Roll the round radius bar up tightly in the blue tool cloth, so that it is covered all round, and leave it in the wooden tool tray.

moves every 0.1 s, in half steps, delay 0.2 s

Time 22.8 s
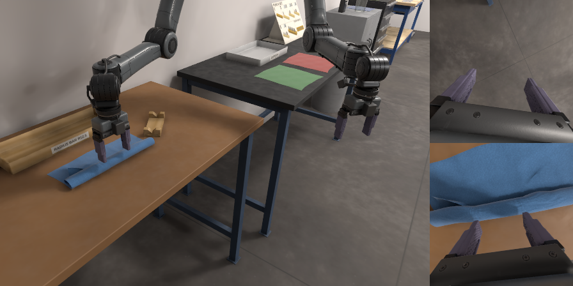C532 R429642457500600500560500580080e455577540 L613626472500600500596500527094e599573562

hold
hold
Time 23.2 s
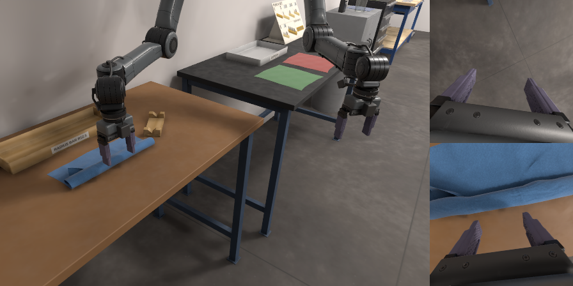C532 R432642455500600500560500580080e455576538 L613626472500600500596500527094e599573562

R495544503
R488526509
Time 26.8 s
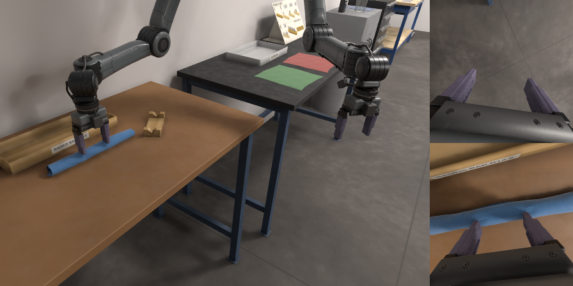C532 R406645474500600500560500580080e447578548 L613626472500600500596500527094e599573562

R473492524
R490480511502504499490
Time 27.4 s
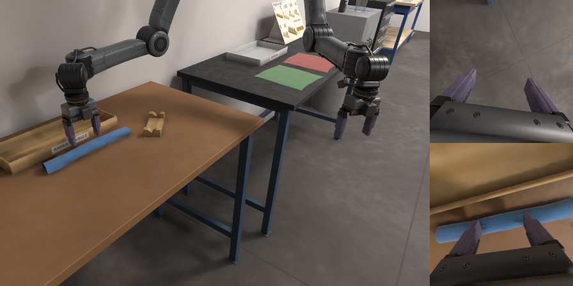C532 R397642480500600500567500574080e446578549 L613626472500600500596500527094e599573562

R507500494501592502500
R507500496501594502500
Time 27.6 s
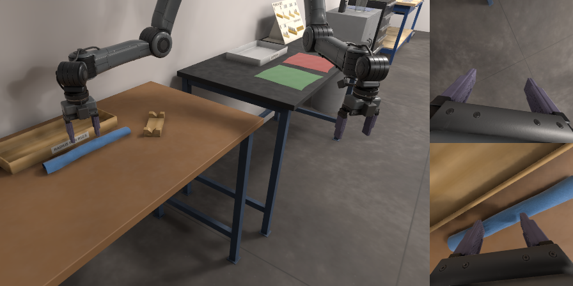C532 R398641480500600500586500551070e449579550 L613626472500600500596500527094e599573562

R507500496500592500500
R507500496500586500500
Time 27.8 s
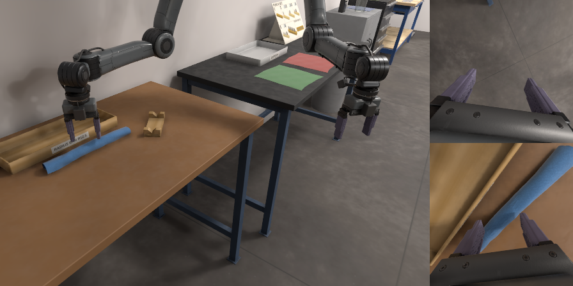C532 R399641479500600500598500517070e451580550 L613626472500600500596500527094e599573562

R505500495500576500500
R503500497500562500500
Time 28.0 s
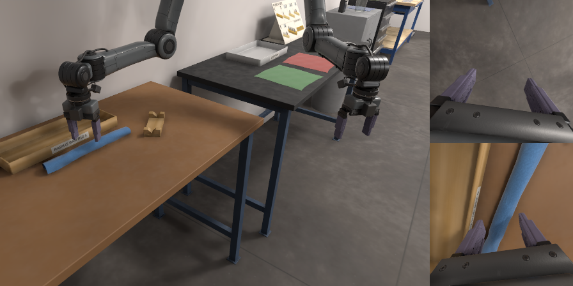C532 R399641479500600500598500481058e453581551 L613626472500600500596500527094e599573562

R502500499500534500500
R500500500
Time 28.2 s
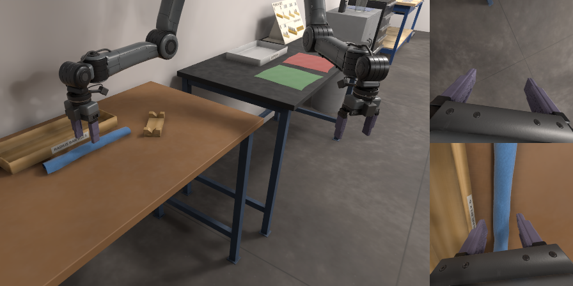C532 R400641478500600500588500453058e454581551 L613626472500600500596500527094e599573562

R500500500500500500500
hold
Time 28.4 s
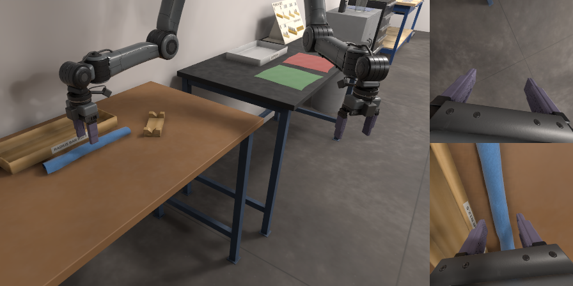C532 R400641478500600500580500440058e454581551 L613626472500600500596500527094e599573562

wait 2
R498518501
R497534503
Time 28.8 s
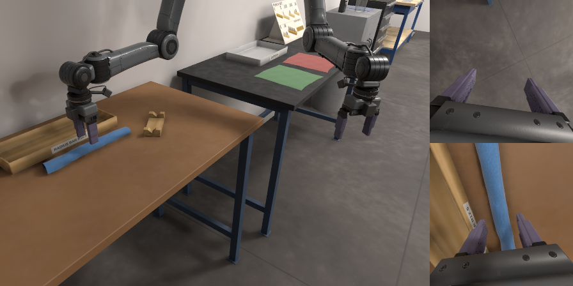C532 R400641478500600500580500440058e454581551 L613626472500600500596500527094e599573562

R497540503
R498538501
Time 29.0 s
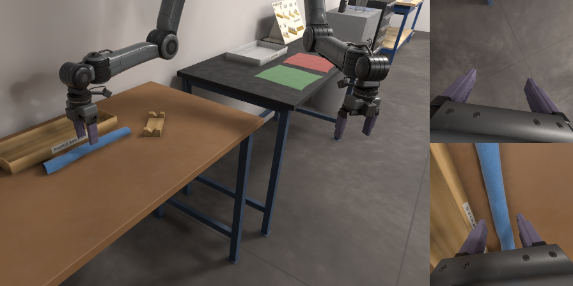C532 R400643478500600500580500440058e454581551 L613626472500600500596500527094e599573562

R500528500
R500516500
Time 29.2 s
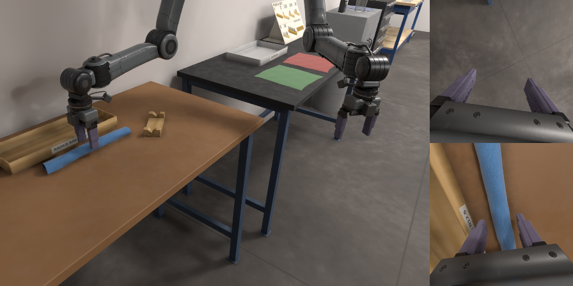C532 R400647478500600500580500440058e453581550 L613626472500600500596500527094e599573562

R500506500
hold
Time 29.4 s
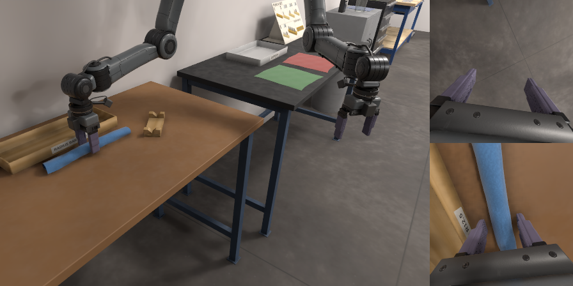C532 R400651478500600500580500440058e453580550 L613626472500600500596500527094e599573562

R500500500500500500460
R500502500500500500460
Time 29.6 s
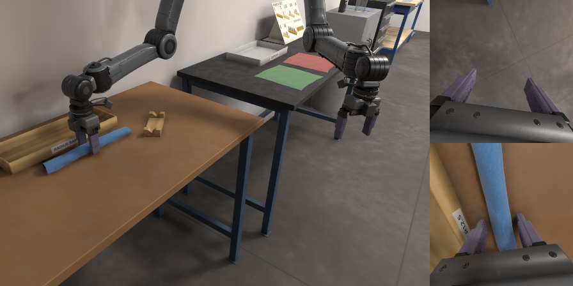C532 R400652478500600500580500440058e452580550 L613626472500600500596500527094e599573562

R500502500500500500460
R500500500500500500460
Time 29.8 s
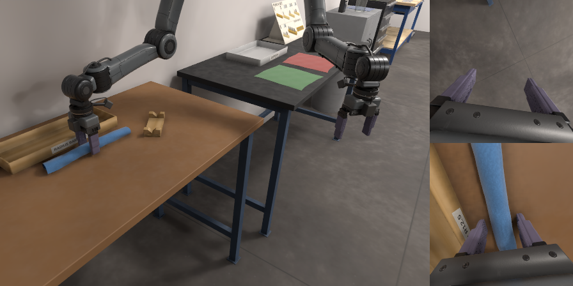C532 R400652478500600500580500440058e452580550 L613626472500600500596500527094e599573562

R500500500500500500462
R500500500
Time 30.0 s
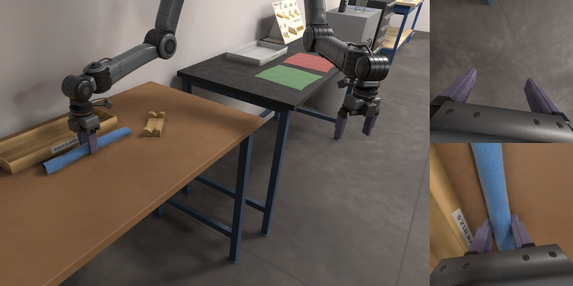C532 R400652478500600500580500440031e452580550 L613626472500600500596500527094e599573562

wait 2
R498480501
R495458503
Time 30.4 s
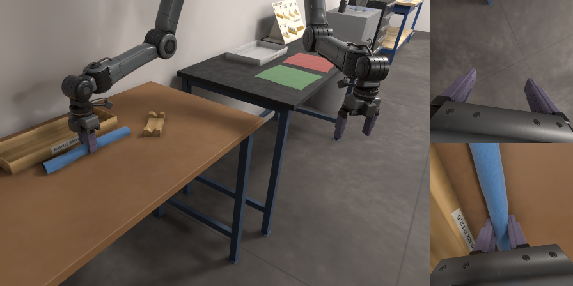C532 R400652478500600500580500440027e452580550 L613626472500600500596500527094e599573562

R479436506
R463420510
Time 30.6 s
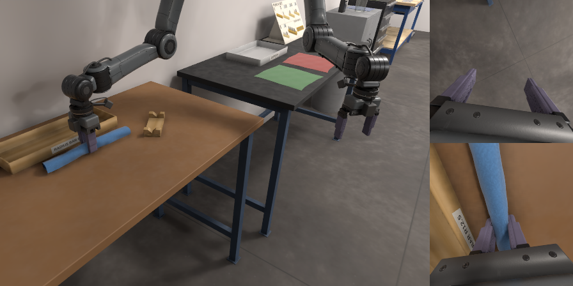C532 R400651479500600500580500440027e453581550 L613626473500600500596500527094e599573562

R446426521
R431446529500498500500
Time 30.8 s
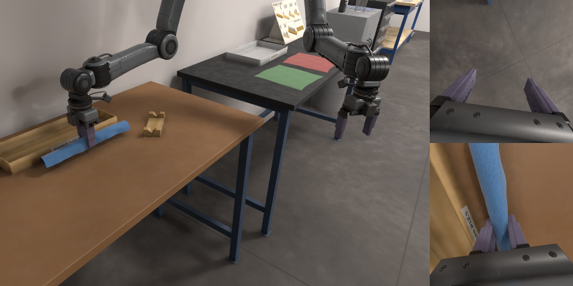C532 R399645480500600500580500440027e453581551 L613626473500600500596500527094e599573562

R421468536
R419484536500498500500
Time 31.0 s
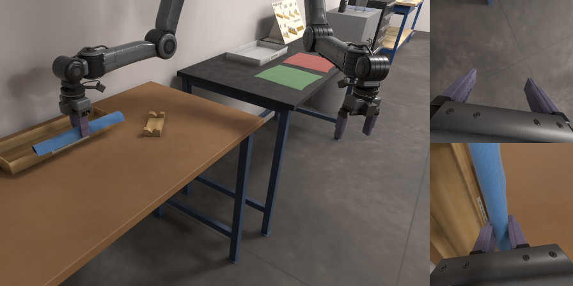C532 R393637482500600500580500440027e452580551 L613626472500600500596500527094e599573562

R422502533
R431512529500498500500
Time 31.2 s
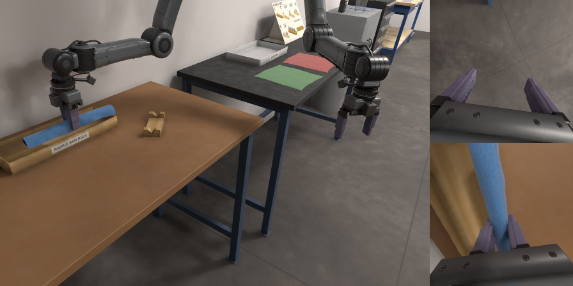C532 R384634486500600500581500441027e448579550 L613626473500600500596500527094e599573562

R448518522
R467518515
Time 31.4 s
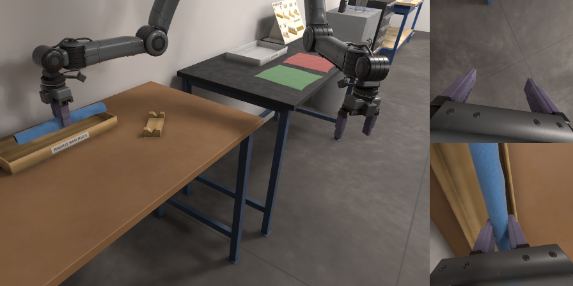C532 R376634490501600500581500441027e443577549 L613626473500600500596500527094e599573562

R485510506
hold
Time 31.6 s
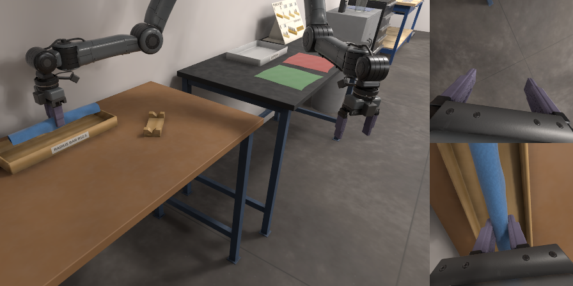C532 R370637493501600500581499442027e439575549 L613626473500600500596500527094e599573562

hold
hold
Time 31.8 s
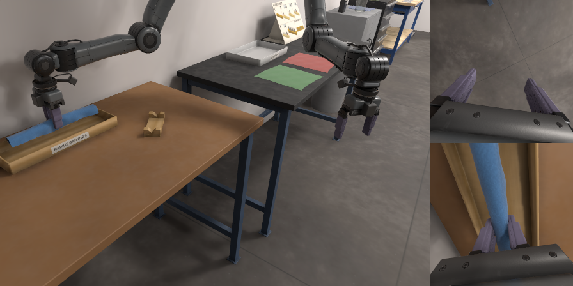C532 R368639494501600500581499442027e438575550 L613626473500600500596500527094e599573562

R498494501
hold
R498492499
R497492497
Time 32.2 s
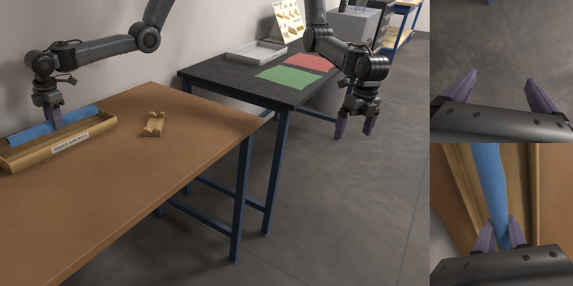C532 R368639494501600500581500442027e438575550 L613626473500600500596500527094e599573562

hold
hold
hold
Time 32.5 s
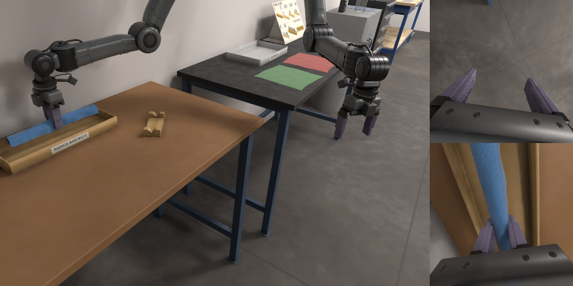C532 R368639494501600500581500442027e438575550 L613626473500600500596500527094e599573562

R492510502
R488526503
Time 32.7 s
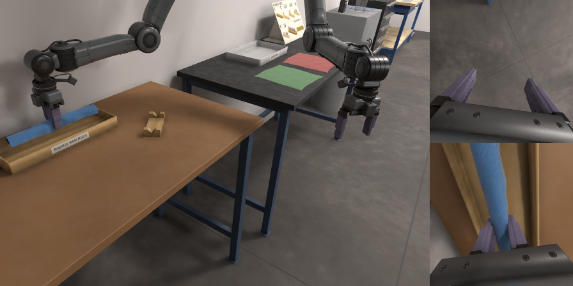C532 R368638494501600500581500442027e438575550 L613626473500600500596500527094e599573562

R492530502
R499528498
